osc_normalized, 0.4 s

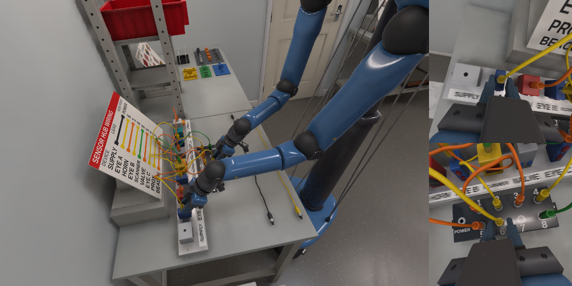R 540 3 51, 57 0 -82, 0 -100 0, 28. L 695 241 96, 58 0 -82, 0 -100 0, 26. Base. Camera 598 640 814, -7 -70 -71, -98 17 -7

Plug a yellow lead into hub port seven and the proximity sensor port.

[-0.006, -0.001, 0.024, 0.000, 0.000, 0.000, 0.41, -0.007, -0.001, 0.020, 0.000, 0.000, 0.000, 0.41, 0.000, 0.000, 0.000]
